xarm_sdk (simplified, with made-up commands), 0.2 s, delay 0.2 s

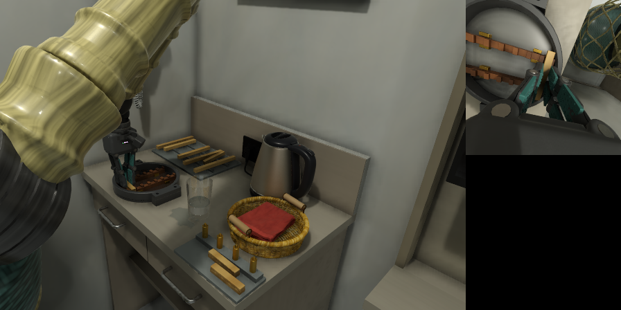R 521 96 48, -2 -6 -100, -97 26 0, 12. Base. Camera -60 -589 528, 79 45 -42, 51 -86 5
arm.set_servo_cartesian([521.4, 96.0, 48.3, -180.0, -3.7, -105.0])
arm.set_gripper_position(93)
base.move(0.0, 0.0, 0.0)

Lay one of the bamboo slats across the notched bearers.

arm.set_servo_cartesian([521.5, 95.8, 48.2, -180.0, -3.8, -105.3])
arm.set_gripper_position(170)
base.move(0.1, 0.0, 0.0)
